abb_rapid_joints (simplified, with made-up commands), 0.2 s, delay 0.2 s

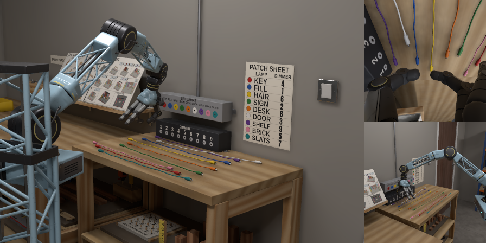R joints 19 49 24 70 -4 62 -152, 888 -10 101, 3 25 -97, -87 48 10, 23, tips 0 -24 158, 30 125 157, 0 21 160, -30 122 160. Torso joints 454. Base. Camera -1297 -1089 573, 91 37 -19, 38 -93 1
MoveAbsJ [18.7,49.1,24.1,70.4,-4.0,62.1,-151.5], v10, fine, tool0;
g_MoveTo 22.5;
Set_thumb [0.0,-24.4,157.9];
Set_index [30.3,124.5,156.9];
Set_middle [0.0,21.5,159.5];
Set_ring [-30.3,121.9,159.5];
Set_torso [453.9];
Set_base [0.0,0.0,0.0];

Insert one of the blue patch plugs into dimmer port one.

MoveAbsJ [18.7,48.6,24.2,70.0,-3.8,63.0,-151.4], v150, fine, tool0;
Set_thumb [0.0,-23.9,157.4];
Set_index [30.3,125.3,156.1];
Set_middle [0.0,21.8,159.7];
Set_ring [-30.3,125.5,155.9];
Set_torso [409.8];
